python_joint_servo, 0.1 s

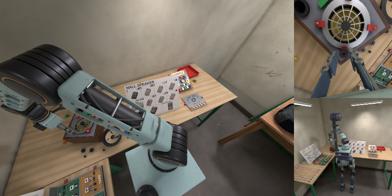R joints -51 45 3 82 -3 52 102, 382 460 958, 1 0 -100, -74 -68 0, 33. Torso joints 420. Base. Head -24 52. Camera -12 104 1549, 56 -25 -79, -41 -91 0
arm.servo_j([-0.889, 0.789, 0.047, 1.438, -0.048, 0.912, 1.779])
arm.gripper.move(0.033)
torso.move(0.420)
base.move(0.000, 0.000, 0.000)
head.move(-0.420, 0.909)

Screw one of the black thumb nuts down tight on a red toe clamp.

arm.servo_j([-0.819, 0.795, 0.154, 1.440, -0.141, 0.912, 1.378])
head.move(-0.419, 0.908)
